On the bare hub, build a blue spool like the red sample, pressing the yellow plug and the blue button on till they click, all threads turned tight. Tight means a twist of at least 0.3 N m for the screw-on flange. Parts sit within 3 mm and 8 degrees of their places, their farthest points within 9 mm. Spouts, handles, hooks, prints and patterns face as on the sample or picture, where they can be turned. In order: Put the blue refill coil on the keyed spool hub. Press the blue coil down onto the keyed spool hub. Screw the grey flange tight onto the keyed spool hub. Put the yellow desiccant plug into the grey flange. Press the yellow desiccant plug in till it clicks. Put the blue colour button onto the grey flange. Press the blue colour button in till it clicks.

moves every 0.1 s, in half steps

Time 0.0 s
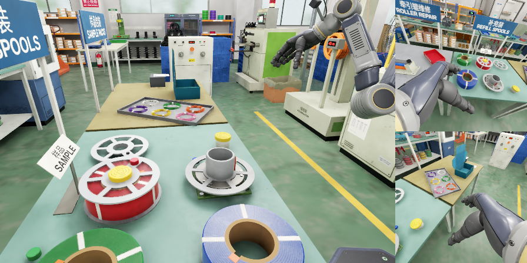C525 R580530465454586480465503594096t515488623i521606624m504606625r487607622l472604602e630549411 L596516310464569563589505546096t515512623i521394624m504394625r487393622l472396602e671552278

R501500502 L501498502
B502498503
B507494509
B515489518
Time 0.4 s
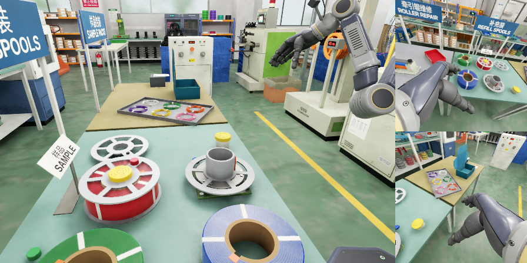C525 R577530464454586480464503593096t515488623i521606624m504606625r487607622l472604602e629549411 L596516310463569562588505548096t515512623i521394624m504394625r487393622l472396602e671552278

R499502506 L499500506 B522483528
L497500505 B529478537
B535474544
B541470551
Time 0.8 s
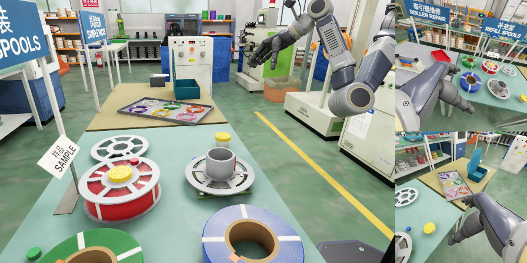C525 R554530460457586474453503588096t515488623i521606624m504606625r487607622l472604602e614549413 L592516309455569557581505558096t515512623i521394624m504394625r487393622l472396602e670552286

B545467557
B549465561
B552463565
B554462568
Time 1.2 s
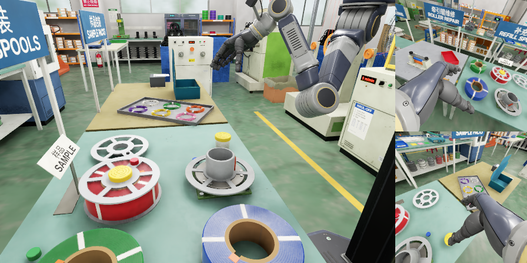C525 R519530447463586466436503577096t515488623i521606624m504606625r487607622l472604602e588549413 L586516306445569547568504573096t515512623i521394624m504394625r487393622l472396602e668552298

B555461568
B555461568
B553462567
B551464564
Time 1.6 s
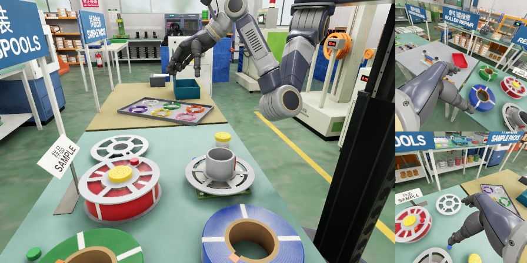C525 R485531426471586459422503562096t515488623i521606624m504606625r487607622l472604602e560549406 L580516302437569535552504585096t515512623i521394624m504394625r487393622l472396602e662552311

B548466559
B543468554
B538472549
B532476542
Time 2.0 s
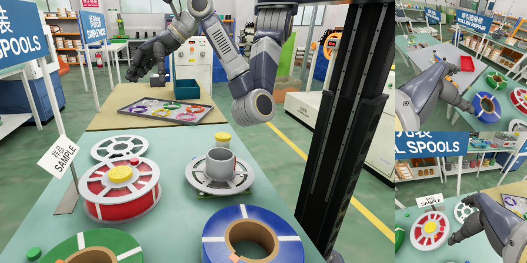C525 R462531404478586455413503548096t515488623i521606624m504606625r487607622l472604602e538549397 L576516298432569524537504593096t515512623i521394624m504394625r487393622l472396602e655552321

B526480533
B519485524
B512491516
B505496507
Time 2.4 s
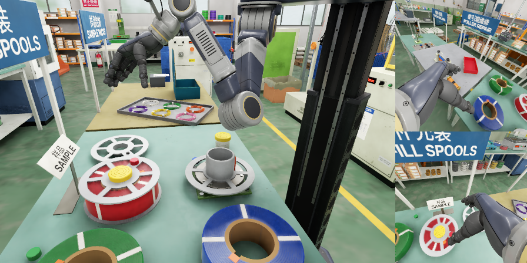C525 R454531394481586453409503542096t515488623i521606624m504606625r487607622l472604602e529549391 L574516296430569519531504595096t515512623i521394624m504394625r487393622l472396602e651552325

hold
hold
hold
hold
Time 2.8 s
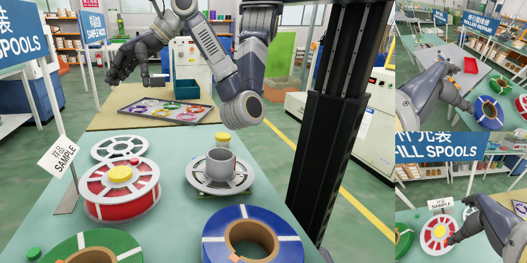C525 R455530394481586453410503542096t515488623i521606624m504606625r487607622l472604602e529549391 L575516296430569519531504595096t515512623i521394624m504394625r487393622l472396602e651552325

hold
hold
hold
hold
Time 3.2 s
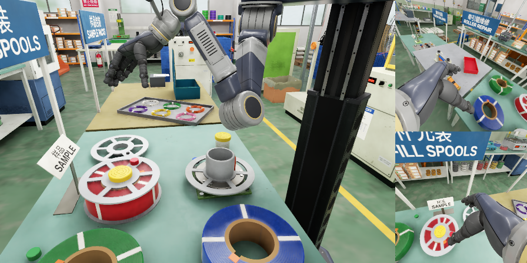C525 R454530394481586453410503542096t515488623i521606624m504606625r487607622l472604602e529549391 L575516296430569520531504595096t515512623i521394624m504394625r487393622l472396602e651552325

R515510487499502498500t500507501i500493501m500492500r500493500l500495503
R532524469497504495500t500512501i500488501m500488500r500488500l500491505
R549538452498504493500t500512501i500487501m500488500r500488500l500491504
R560548440496504493500t500505501i500499500m500499500r500494500
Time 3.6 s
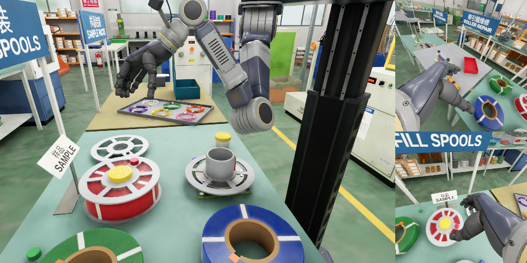C525 R462537386483586452411507545079t515500624i521593626m504594625r488595622l472595607e537554393 L575516296430569519531504595096t515512623i521394624m504394625r487393622l472396602e651552325

R562556437496506493500t500519501i500491501m500495500r500495500l501496502
R562558437496506491500t500503500i500499500m500499500
R562560437494506490500t501519499i500490500m500493500
R562560437494506490500t500494499i500501499m500498500
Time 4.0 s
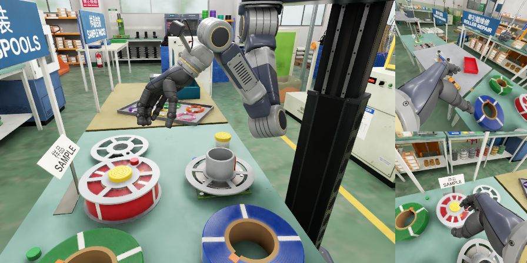C525 R477550371486585450414514549061t515513625i521587626m504591625r488591622l473592608e551563404 L575516296430569519531504595096t515512623i521394624m504394625r487393622l472396602e651552325

R562560437496506489500t500507499i500496500m500495500
R562558437496506489500t499489500i500504500m500501500
R562558437494506490500m500501500
R562558437494506490500t500492500
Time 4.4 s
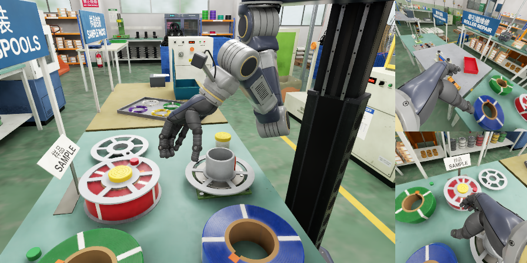C525 R491564356490585448418522552071t515505625i521590626m504591625r488591622l473592608e558566412 L575516296430569519531504595096t515512623i521394624m504394625r487393622l472396602e651552325

R563556435496506491500e527498508
R563556435496506491500
R562556437496506491500
R559552442496506491500
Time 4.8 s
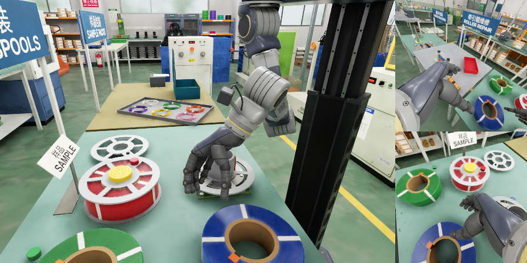C525 R505577341492584446422528556072t515503625i521590626m504591625r488591622l473592608e563566413 L575516296430569519531504595096t515512623i521394624m504394625r487393622l472396602e651552325

R546544455496504491500
R529536472
R513520489499502498500 L499498504
R504504499
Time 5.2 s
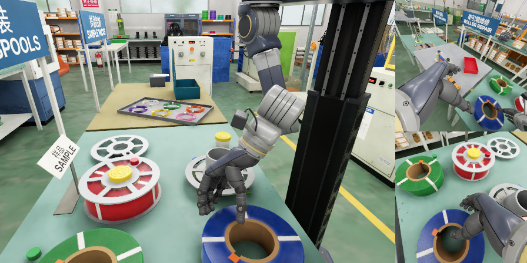C525 R511583335494584445424532557072t515503625i521590626m504591625r488591622l473592608e565565413 L575516296430569519531504595096t515512623i521394624m504394625r487393622l472396602e651552325

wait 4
R499498504
hold
hold
hold
R499512504
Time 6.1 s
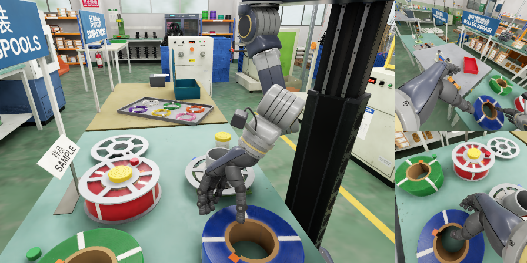C525 R511583336494584445424532557072t515503625i521590626m504591625r488591622l473592608e565565413 L575516296430569519531504595096t515512623i521394624m504394625r487393622l472396602e651552325

R499528504
R501534504
R501532504
R501530502
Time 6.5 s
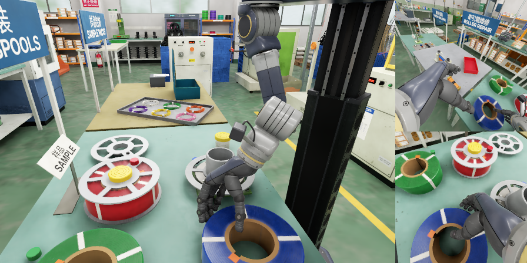C525 R511590336494584445424532557072t515503625i521590626m504591625r488591622l473592608e564566416 L575516296430569519531504595096t515512623i521394624m504394625r487393622l472396602e651552325

R501528502
R500514502
hold
hold
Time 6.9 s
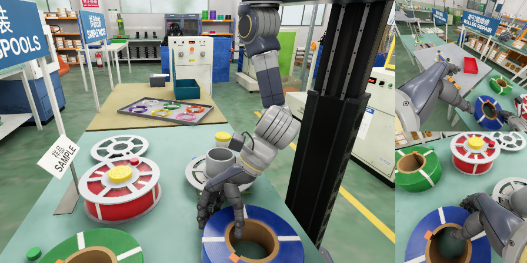C525 R511594336494584445424532557072t515503625i521590626m504591625r488591622l473592608e563567417 L575516296430569519531504595096t515512623i521394624m504394625r487393622l472396602e651552325

Rt500507500i500494500m500492500r500492500l500489501
R501500502t500510500i500490500m500488500r500488500l500486501
Rt500510500i500490500m500488500r500488500l500487500
Rt500509500i500490500m500488500r500488500l500489500
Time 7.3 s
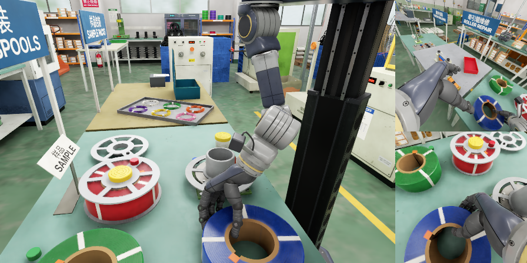C525 R511594336494584445424532557054t515512625i521581626m504581626r488579622l473577609e563567417 L575516296430569519531504595096t515512623i521394624m504394625r487393622l472396602e651552325

Rt500504500i500488500m500501500r500488500l500489500
Rt500497499i500487499r500501500l500495500
Rt500507499i500496499m500496499r500498499l500501500
Rt502527495i500490497m500490498r500496499l500504500
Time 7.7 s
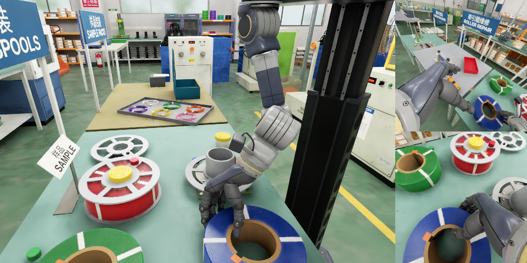C525 R511594336494584446424532557052t515510624i521574626m504579625r487576622l473571609e563567417 L575516296430569519531504595096t515512623i521394624m504394625r487393622l472396602e651552325

Rt504544489i499482495m500486497r500494499
Rt504546486i499478494m500487497
Rt505546485i499475493m500484496r501493499l500499500
Rl500497500
R499498504t505545485
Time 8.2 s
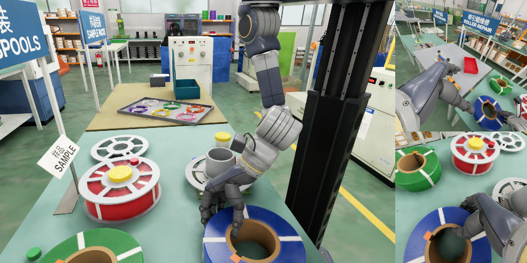C525 R511594336493584446424531557048t515514624i521575625m503578625r487577622l473571609e563567417 L575516296430569519531504595096t515512623i521394624m504394625r487393622l472396602e651552325

hold
hold
R499474504497498497500
R499450506497492497500
R502422511497478497500
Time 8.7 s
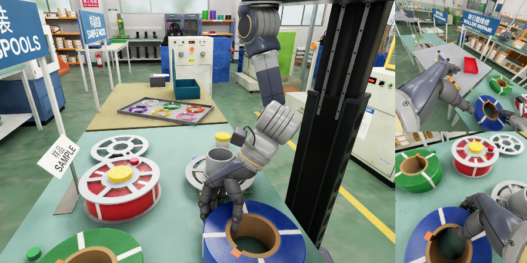C525 R511589336495584446422531555048t514514624i521575626m503579626r487577622l473570609e563567416 L575516296430569520531504595096t515512623i521394624m504394625r487393622l472396602e651552325

R503404521497466497500
R504412528497454497500e496500499
R503434532499446498500e493504504
R503452532499442498500e486508507
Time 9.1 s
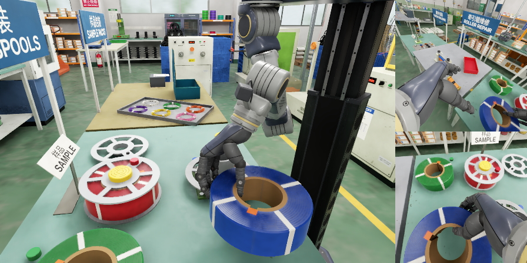C525 R512572341513584448409531527048t514514624i521575626m503579626r487577622l473570609e562567417 L575516296430569519531504595096t515512623i521394624m504394625r487393622l472396602e651552325

R503462532499442498500e483506502
R501468529499442496500
R503472530499442496500
R503478530499442498500
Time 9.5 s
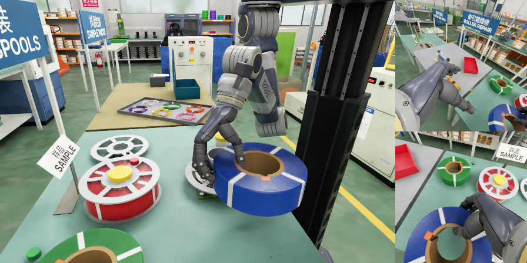C525 R514566348535584458406531484048t514515624i521575626m503579626r487577622l473570609e558568417 L575516296430569519531504595096t515512623i521394624m504394625r487393622l472396602e651552325

R504482528500442498500t506544485m501482495r500492498
R506484528501442496500
R506486526501446496500
R504490519500460498500
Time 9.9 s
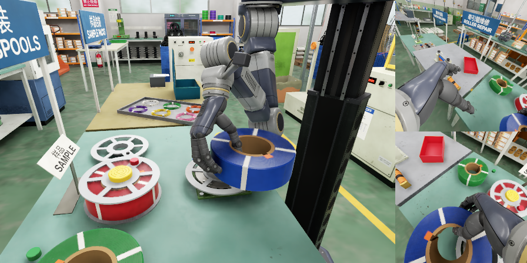C525 R515563354549584477422531446048t514514624i521575626m504579626r487577622l473570609e553567413 L575516296430569519531504595096t515512623i521394624m504394625r487393622l472396602e651552325

R501494513501476496500
R502494511501482496500
R502494511503484497500
R502494509503486497500
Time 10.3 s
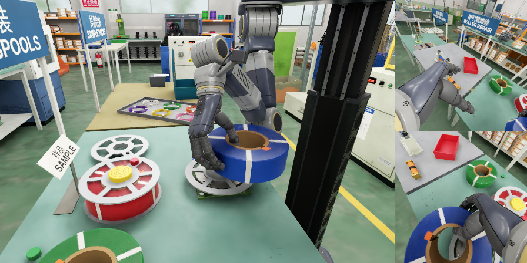C525 R515562356552584484431530435048t514515624i521575626m504579626r487577622l473570609e551567411 L575516296430569519531504595096t515512623i521394624m504394625r487393622l472396602e651552325

R499490506503484497500e466506504
R500492508503484497500t507544485e432516533
R501498513503482497500e420518549
R505498515503480497500e430512543
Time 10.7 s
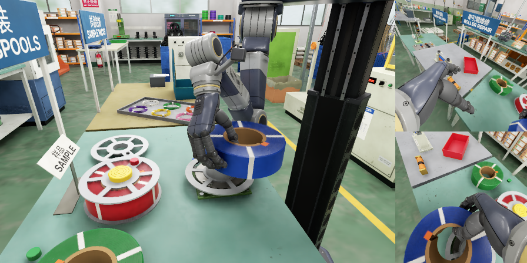C525 R516562357554584492441531425048t515515624i521575626m504579626r487577622l473570609e539569418 L575516296430569519531504595096t515512623i521394624m504394625r487393622l472396602e651552325

R503496515503480497500e444504530
R504494511503478497500e452500521
R504494511503478497500e457496516
R503494515502468499500e448494520
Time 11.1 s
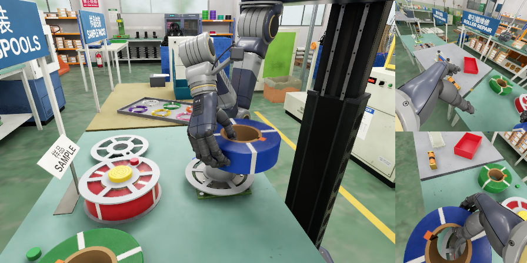C525 R517562360555584502454532417048t515515624i521575626m504579626r487577622l473570609e528569424 L575516296430569519531504595096t515512623i521394624m504394625r487393622l472396602e651552325

R505496522502454499500e434486527
R506498526503446497500e427482530
R508500529503444497500e432476527
R508502527502444499500e439476522
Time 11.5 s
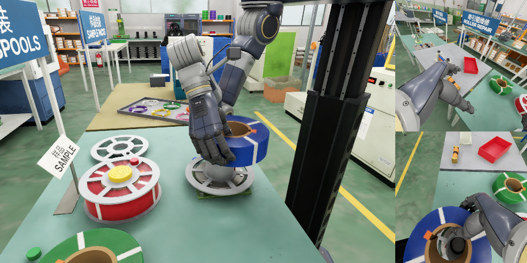C525 R518562366550584522490531406048t515515624i521575626m504579626r487577622l473570609e514565431 L575516296430569519531504595096t515512623i521394624m504394625r487393622l472396602e651552325

R508504525502444499500e447474516
R509508521504454499500e458478513
R506512516504466501500e470486513
R504510509502480500500e481492510
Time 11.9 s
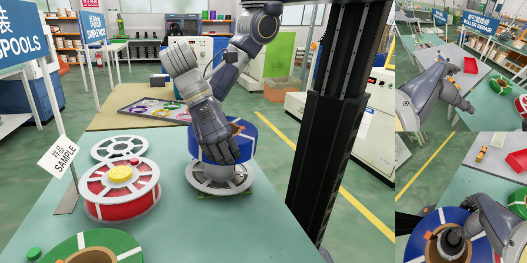C525 R519565371539584538523531408048t515515624i521575626m504579626r487577622l473570609e506561434 L575516296430569519531504595096t515512623i521394624m504394625r487393622l472396602e651552325

R503502505e489494504
R501496502504498501500
hold
hold
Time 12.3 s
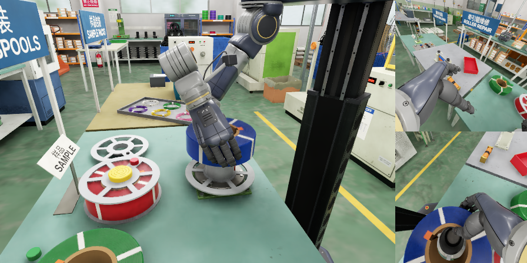C525 R520566371538584540527531409048t515515624i521575626m504579626r487577622l473570609e505561435 L575516296430569519531504595096t515512623i521394624m504394625r487393622l472396602e651552325

R500496502503502503500
R500498502
R502504500
R504512501e500504510
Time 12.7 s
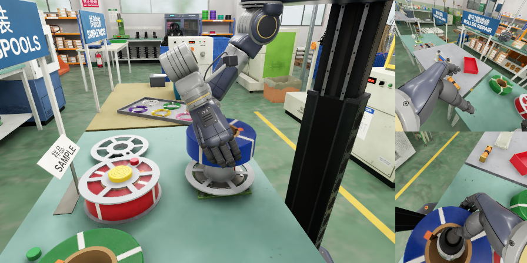C525 R520567371538584540526532409048t515515624i521575626m504579626r487577622l473570609e505561435 L575516296430569519531504595096t515512623i521394624m504394625r487393622l472396602e651552325

R503518503502502500500e498502518
R501520502e498502518
R500522502504500501500e494498517
R500524502e491498519
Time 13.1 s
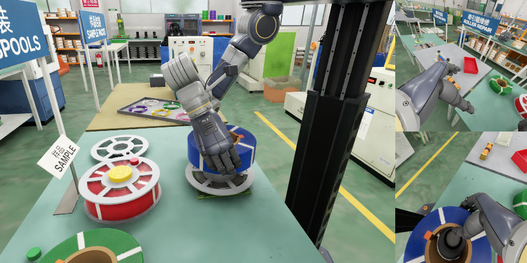C525 R520573371538584539525531408048t515515624i521575626m504579626r487577622l473570609e506562439 L575516296430569519531504595096t515512623i521394624m504394625r487393622l472396602e651552325

R500524502500500500500e500502518
R502522500498500500500e511510515
R501520502498500500500e516512512
R500516502498500500500e512508511
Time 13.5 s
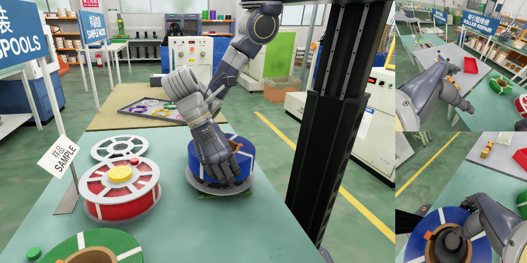C525 R520578371539584537525528408048t515515624i521575626m504579626r487577622l473570609e509564443 L575516296430569519531504595096t515512623i521394624m504394625r487393622l472396602e651552325

R500506502e502504507
R500498502e498500501
Re496498501
hold
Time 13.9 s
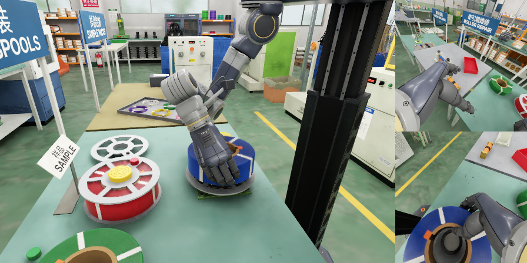C525 R520580371539585535525527407048t515515624i521575626m504579626r487577621l473570609e510564443 L575516296430569519531504595096t515512623i521394624m504394625r487393622l472396602e651552325

R501500502500500500500t503532493i499481496m501487497r501495499
Rt501510499i500494499m500496499r500499500
Rt500499500i500501500m500501500r500501500l500501500
Rt500498500i500502500m500502500r500502500l500503500
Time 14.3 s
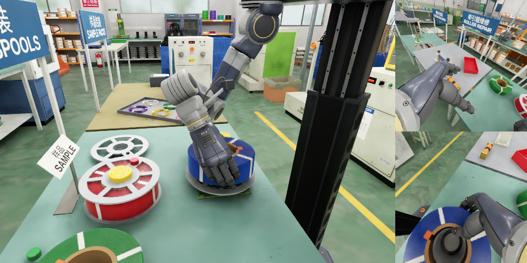C525 R520580371540585534525526407050t516513624i521576626m504580626r487578622l473570609e510564444 L575516296430569519531504595096t515512623i521394624m504394625r487393622l472396602e651552325

Rt500497500i500503500m500503500r500504500l500504500
Rt500496500i500504500m500504500r500505500l500506500
Rt500489500i500511500m500511500r500511500l500518499
Rm500508500r500508500
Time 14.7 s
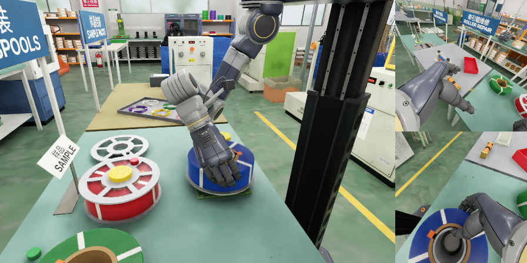C525 R520580371539585535525527407057t516510624i521580626m504583626r487582622l473576609e510564443 L575516296430569519531504595096t515512623i521394624m504394625r487393622l472396602e651552325

Rt500495500m500503500l500511499
Rt500501500
R501496502
R501480502
